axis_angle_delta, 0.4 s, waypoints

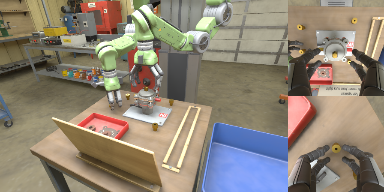R 439 -165 849, 0 0 -100, -67 -75 0, 32, tips 19 -24 146, 18 24 147, -18 24 146, -18 -24 147. L 412 5 971, 1 -1 -100, 0 100 -1, 82, tips 19 49 147, 18 -49 147, -18 -48 147, -18 48 147. Base. Camera 973 296 1251, -77 -42 -47, -45 89 -5

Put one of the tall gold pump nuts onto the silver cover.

right position: 0.0 0.0 0.0; gripper: 3.2; thumb: 0.0 0.0 0.0; index: 0.0 0.0 0.0; middle: 0.0 0.0 0.0; ring: 0.0 0.0 0.0
left position: 1.5 7.7 1.2; rotation: 0.57 0.82 0.05 0.2; gripper: 8.2; thumb: 0.0 0.0 0.0; index: 0.0 -0.1 0.0; middle: 0.0 -0.1 0.0; ring: 0.0 0.1 0.0
base: 0.0 0.0 0.0
